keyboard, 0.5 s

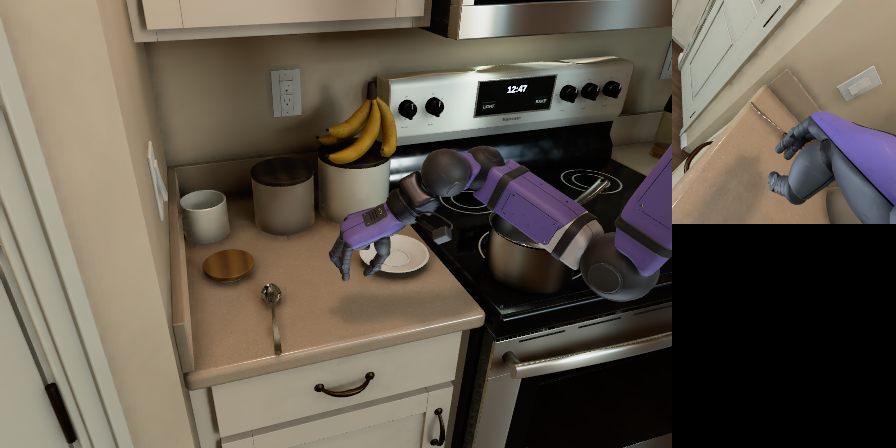R 34 521 742, -14 97 18, -97 -11 -20, 26, tips 15 26 122, 24 68 123, 6 68 123, -9 32 78, -18 32 70. Base. Camera 606, 0 50 87, 100 0 0

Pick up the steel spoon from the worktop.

B 124 1 0.1
